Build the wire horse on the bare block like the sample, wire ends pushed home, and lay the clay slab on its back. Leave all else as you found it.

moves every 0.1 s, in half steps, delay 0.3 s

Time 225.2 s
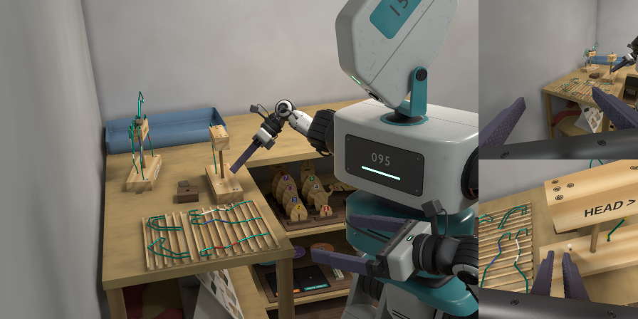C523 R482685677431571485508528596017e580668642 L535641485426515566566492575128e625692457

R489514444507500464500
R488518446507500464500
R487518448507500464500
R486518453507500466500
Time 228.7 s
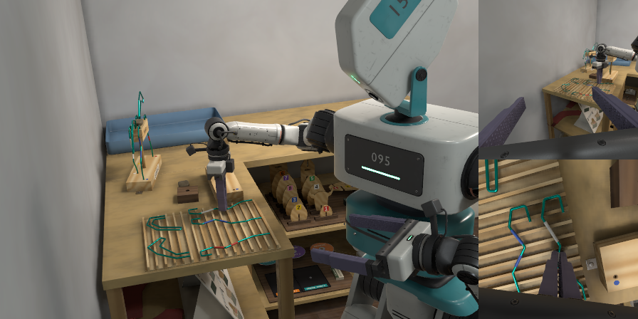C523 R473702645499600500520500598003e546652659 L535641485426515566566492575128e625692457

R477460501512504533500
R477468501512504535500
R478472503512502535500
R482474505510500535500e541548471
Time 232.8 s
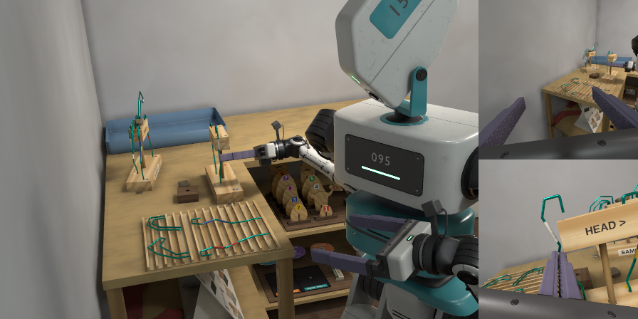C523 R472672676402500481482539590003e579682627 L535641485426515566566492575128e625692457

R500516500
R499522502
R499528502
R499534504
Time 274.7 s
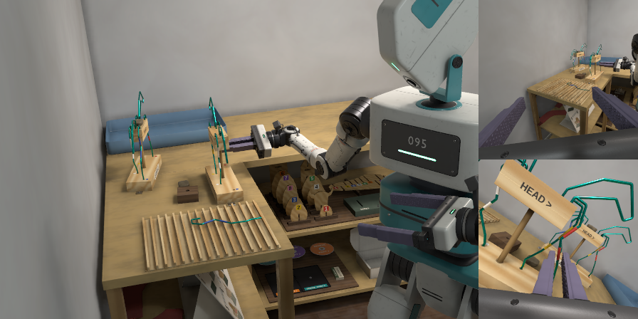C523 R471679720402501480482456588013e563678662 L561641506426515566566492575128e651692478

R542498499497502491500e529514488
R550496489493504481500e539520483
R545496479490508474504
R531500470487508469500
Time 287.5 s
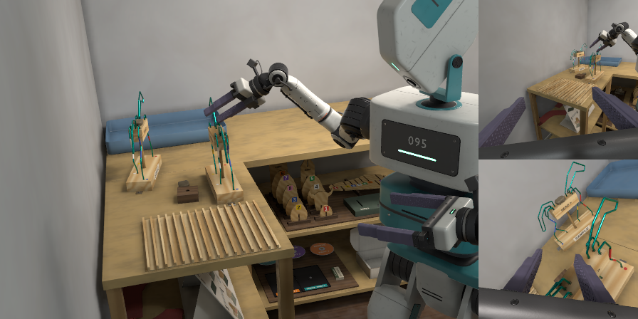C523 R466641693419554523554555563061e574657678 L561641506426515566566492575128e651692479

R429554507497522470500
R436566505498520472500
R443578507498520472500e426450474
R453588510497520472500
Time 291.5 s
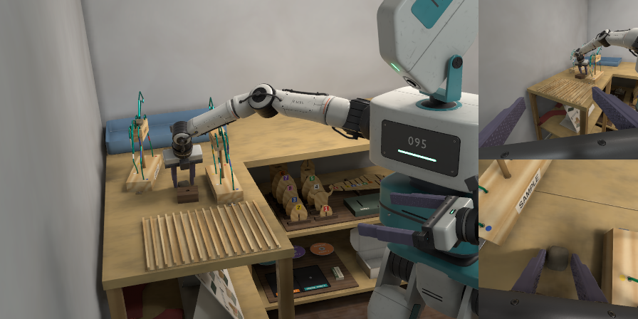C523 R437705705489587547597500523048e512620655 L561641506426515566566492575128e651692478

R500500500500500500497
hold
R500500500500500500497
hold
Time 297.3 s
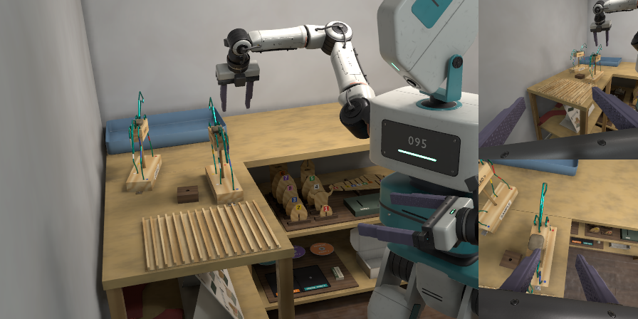C523 R490633689490587548598501520067e569580673 L561641506426515566566492575128e651692478

R500500500
hold
hold
hold
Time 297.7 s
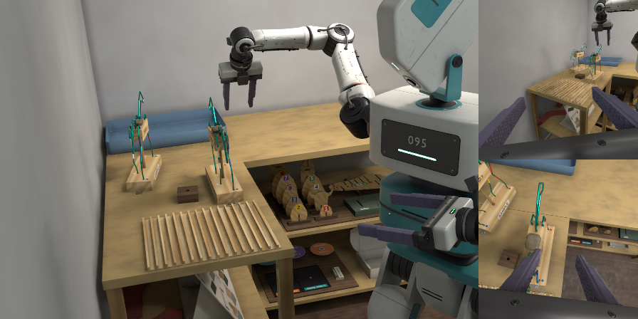C523 R491632689490587548598500519067e570582674 L561641506426515566566492575128e651691479

hold
hold
hold
hold
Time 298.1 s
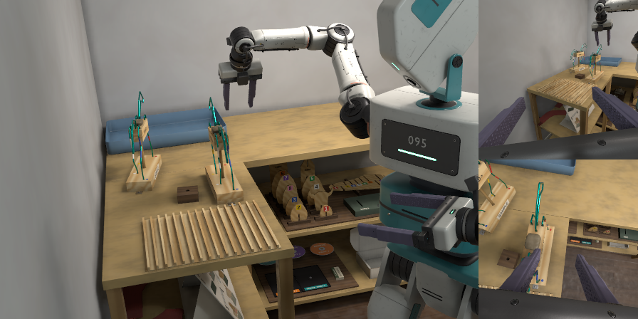C523 R491632689491587548598500519067e570582674 L561641506426515566566492575128e651691479

hold
hold
hold
hold
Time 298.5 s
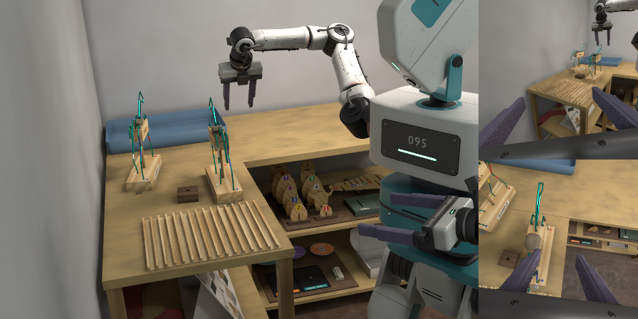C523 R491632689491587548598500519067e570582674 L561641506426515566566492575128e651691479

done
